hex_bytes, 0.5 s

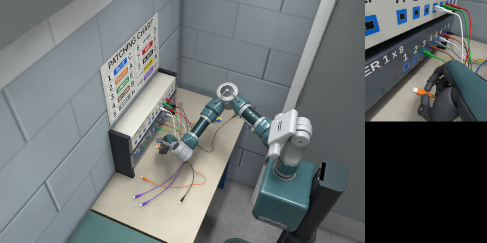R -60 1257 1023, -52 84 15, 15 -8 99, 0, tips 18 36 106, 19 57 108, 7 45 62, -10 43 56, -22 42 50. Base. Camera 1345, 3 72 69, 100 -4 0

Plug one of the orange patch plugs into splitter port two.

8ADAEB7D56927C6A68FFF7F67AB8347F4841832800800800800800800800800800800800800
